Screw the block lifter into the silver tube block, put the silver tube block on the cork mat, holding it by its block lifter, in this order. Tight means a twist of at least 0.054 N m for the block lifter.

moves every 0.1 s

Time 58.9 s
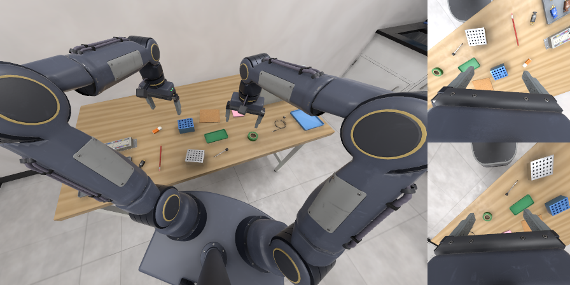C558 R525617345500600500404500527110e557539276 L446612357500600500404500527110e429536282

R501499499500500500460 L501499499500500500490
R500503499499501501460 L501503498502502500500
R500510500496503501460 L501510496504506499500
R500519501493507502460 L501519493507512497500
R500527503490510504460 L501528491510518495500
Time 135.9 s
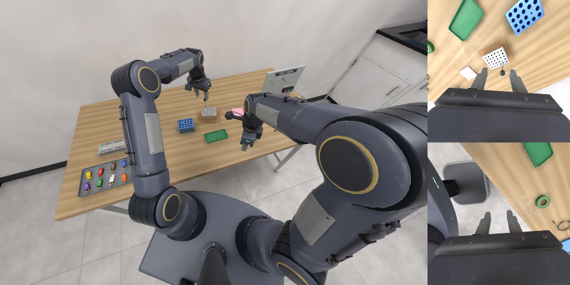C558 R530636329500600499528501596035e541535264 L480636407509598515413500549050e447559328

L497482483
L499490490
hold
hold
hold
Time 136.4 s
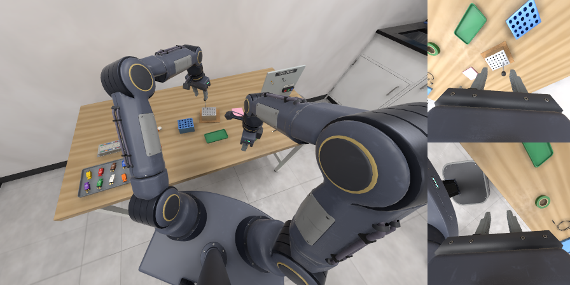C558 R530636329500600499528501596035e541535264 L479633404509598515413501549050e445555324

hold
hold
hold
hold
hold
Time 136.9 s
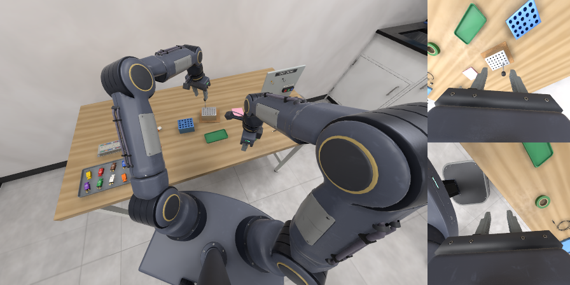C558 R530636329500600499528501596035e541535264 L479633404509598515413501549050e445555325

done
